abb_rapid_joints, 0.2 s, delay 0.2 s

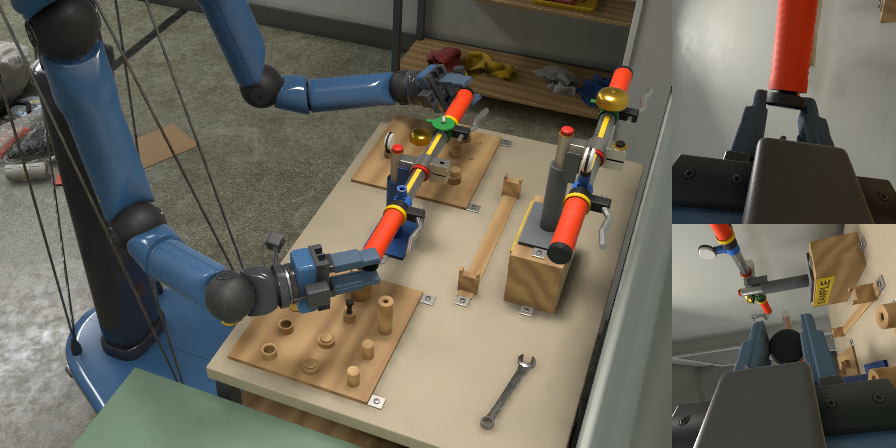R joints 28 17 92 83 -70 20, 650 -284 170, 76 65 0, 0 0 -100, 32. L joints 24 10 86 115 -57 152, 635 275 172, 77 -49 41, 50 5 -87, 32. Torso joints 632. Base. Camera 1016 -1218 1088, -32 70 -64, 91 40 -1
T_ROB_R: MoveAbsJ [28.1,17.1,91.8,82.8,-69.9,19.9], vmax, fine, tool0;
T_ROB_R: g_MoveTo 31.8;
T_ROB_L: MoveAbsJ [23.7,9.9,85.7,115.4,-56.9,152.2], vmax, fine, tool0;
T_ROB_L: g_MoveTo 32.0;
Set_torso [632.3];
Set_base [0.0,0.0,0.0];

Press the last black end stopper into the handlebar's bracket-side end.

T_ROB_R: MoveAbsJ [27.7,15.3,94.4,81.4,-67.3,21.1], vmax, fine, tool0;
T_ROB_R: g_MoveTo 0.0;
T_ROB_L: MoveAbsJ [24.1,11.5,83.5,115.1,-60.1,153.3], vmax, fine, tool0;
T_ROB_L: g_MoveTo 0.0;
Set_base [-0.1,-0.1,0.0];
